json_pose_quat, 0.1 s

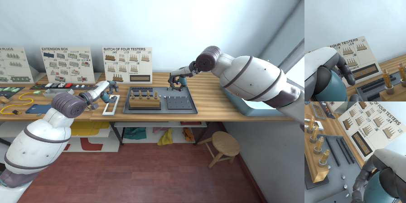R 743 -147 147, 1 1 -100, 77 64 1, 0, tips 24 48 134, 28 66 136, 9 55 84. L 703 218 134, 45 -39 -80, -85 7 -51, 10, tips 24 -36 133, 26 -80 135, 9 -54 92. Base. Head 0 45. Camera 231 0 545, 71 0 -71, 0 -100 0
{"right": {"position": [0.743, -0.147, 0.147], "rotation": [0.002, 0.423, 0.906, 0.004], "gripper": 0.000, "thumb": [0.024, 0.048, 0.134], "index": [0.028, 0.066, 0.136], "middle": [0.009, 0.055, 0.084]}, "left": {"position": [0.703, 0.218, 0.134], "rotation": [0.050, -0.607, 0.730, -0.311], "gripper": 0.010, "thumb": [0.024, -0.036, 0.133], "index": [0.026, -0.080, 0.135], "middle": [0.009, -0.054, 0.092]}, "base": [0.000, 0.000, 0.000], "head": [0.000, 0.786]}

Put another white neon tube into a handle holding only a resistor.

{"right": {"position": [0.737, -0.105, 0.178], "rotation": [0.001, 0.423, 0.906, 0.004], "thumb": [0.025, 0.052, 0.132], "index": [0.029, 0.062, 0.134], "middle": [0.009, 0.055, 0.083]}, "left": {"middle": [0.008, -0.054, 0.092]}}
